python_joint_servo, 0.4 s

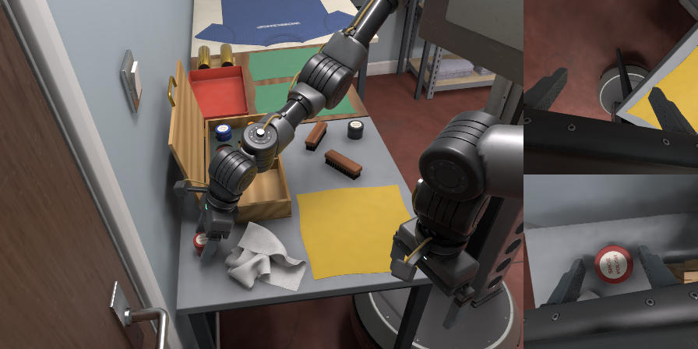R joints 47 -6 -28 40 0 -66 41, 732 -117 834, 41 -10 -91, -24 -97 0, 72. L joints 88 37 -104 108 -76 -6 160, 479 259 950, 0 0 -100, 0 -100 0, 110. Torso joints 830. Camera 852 500 1553, -31 -69 -66, -89 46 -6
right.servo_j([0.812, -0.106, -0.492, 0.706, 0.001, -1.146, 0.713])
right.gripper.move(0.072)
left.servo_j([1.536, 0.651, -1.821, 1.890, -1.321, -0.110, 2.800])
left.gripper.move(0.110)
torso.move(0.830)

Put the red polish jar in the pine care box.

right.servo_j([0.815, -0.107, -0.489, 0.705, -0.001, -1.151, 0.712])
right.gripper.move(0.032)
left.servo_j([1.536, 0.651, -1.821, 1.891, -1.322, -0.111, 2.801])
